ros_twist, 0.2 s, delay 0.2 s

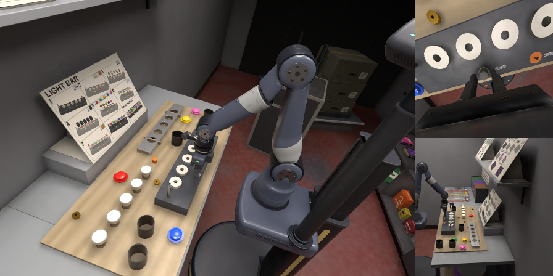R 366 32 86, -1 0 -100, -1 -100 0, 32. Base. Camera 266 674 795, 11 -77 -63, -95 -28 17

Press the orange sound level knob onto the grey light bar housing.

twist: {linear: {x: 0.086, y: -0.016, z: 0.067}, angular: {x: 0.00, y: 0.00, z: 0.00}}
gripper: {position: 0.042}
cmd_vel: {linear: {x: 0.000, y: 0.000}, angular: {z: 0.00}}
